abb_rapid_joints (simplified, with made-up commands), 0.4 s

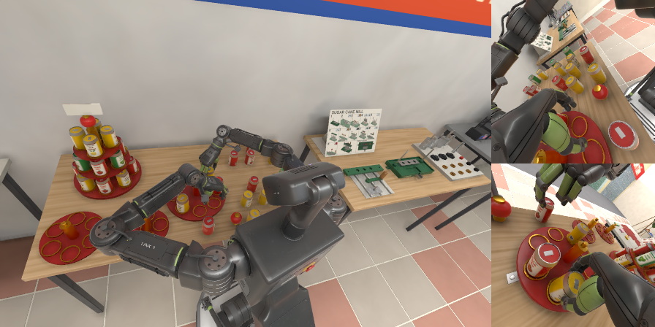R joints 83 10 -88 45 122 -79 -82, 554 -9 85, 1 1 -100, -38 92 1, 46, tips 16 16 125, 24 76 126, 7 77 125, -10 42 57, -22 41 52. L joints 79 46 -78 120 98 -62 -19, 364 59 138, -1 0 -100, 0 100 0, 63, tips 16 -8 124, 24 -85 125, 6 -86 125, -10 -40 66, -22 -39 59. Torso joints 360. Base. Camera -124 352 972, 53 -46 -71, -50 -85 17
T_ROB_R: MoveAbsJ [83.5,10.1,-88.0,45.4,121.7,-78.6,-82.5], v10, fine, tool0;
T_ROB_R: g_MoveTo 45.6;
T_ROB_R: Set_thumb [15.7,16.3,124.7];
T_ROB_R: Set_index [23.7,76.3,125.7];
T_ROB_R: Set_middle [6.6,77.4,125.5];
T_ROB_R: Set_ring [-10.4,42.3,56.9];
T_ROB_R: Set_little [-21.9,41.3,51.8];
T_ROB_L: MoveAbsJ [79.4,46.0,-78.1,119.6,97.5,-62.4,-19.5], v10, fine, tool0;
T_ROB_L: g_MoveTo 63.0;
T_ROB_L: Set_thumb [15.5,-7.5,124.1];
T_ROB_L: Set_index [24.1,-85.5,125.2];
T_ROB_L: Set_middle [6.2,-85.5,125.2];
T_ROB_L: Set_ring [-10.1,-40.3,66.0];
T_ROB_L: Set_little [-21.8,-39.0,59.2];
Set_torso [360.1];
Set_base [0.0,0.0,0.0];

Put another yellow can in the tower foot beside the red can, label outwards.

T_ROB_R: MoveAbsJ [83.5,10.3,-88.0,45.8,121.6,-78.5,-82.3], v10, fine, tool0;
T_ROB_R: g_MoveTo 55.4;
T_ROB_R: Set_thumb [15.5,10.2,124.7];
T_ROB_R: Set_index [23.8,82.7,125.7];
T_ROB_R: Set_middle [6.6,83.8,125.5];
T_ROB_R: Set_ring [-10.6,42.6,56.7];
T_ROB_R: Set_little [-21.5,41.3,51.8];
T_ROB_L: g_MoveTo 63.1;
T_ROB_L: Set_thumb [15.5,-7.2,124.1];
T_ROB_L: Set_index [24.0,-86.0,125.1];
T_ROB_L: Set_middle [6.2,-86.2,125.2];
T_ROB_L: Set_ring [-10.2,-40.3,65.6];
T_ROB_L: Set_little [-21.6,-38.9,59.1];
Set_base [0.0,0.1,0.0];
